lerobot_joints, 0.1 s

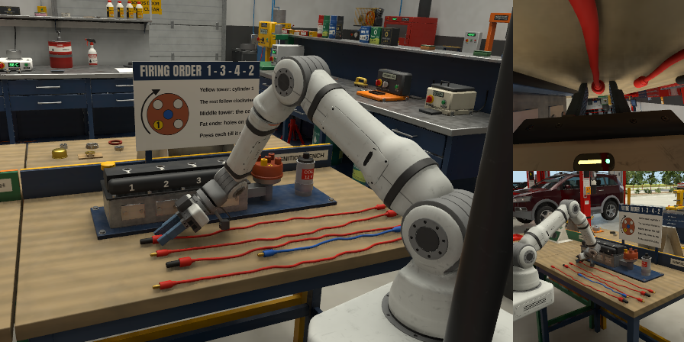R joints -4 56 91 81 53 42, 681 221 17, 16 81 -57, -98 21 1, 33. Torso joints 555. Base. Camera -302 648 559, 77 -56 -32, -58 -82 4
{"j1.pos": -4.0, "j2.pos": 56.4, "j3.pos": 90.8, "j4.pos": 81.0, "j5.pos": 53.4, "j6.pos": 41.5, "grip.pos": 30, "t1.pos": 555.0, "forward.pos": 0.0, "left.pos": 0.0, "turn_left.pos": 0.0}

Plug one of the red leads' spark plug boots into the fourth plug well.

{"j1.pos": -4.0, "j2.pos": 56.8, "j3.pos": 90.6, "j4.pos": 81.3, "j5.pos": 53.3, "j6.pos": 41.1, "grip.pos": 30, "t1.pos": 555.0, "forward.pos": 0.0, "left.pos": 0.0, "turn_left.pos": 0.0}
